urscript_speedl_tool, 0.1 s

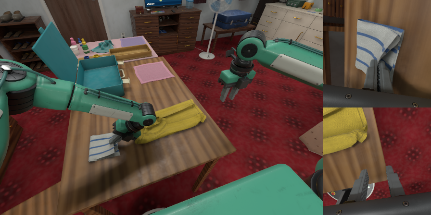R 268 377 424, 0 100 1, 96 -1 28, 32. L -213 539 315, -73 65 -19, 63 76 16, 2. Base. Head -18 46. Camera 571, 0 72 70, 100 0 0

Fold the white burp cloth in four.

speedl(in_tool([0.000, 0.000, 0.000, 0.00, 0.00, 0.00]), a=5) # right
rq_move(181) # right
speedl(in_tool([0.001, 0.011, -0.015, 0.00, 0.00, 0.00]), a=5) # left
rq_move(215) # left
set_base([0.000, 0.000, 0.00])
set_head([0.00, 0.00])
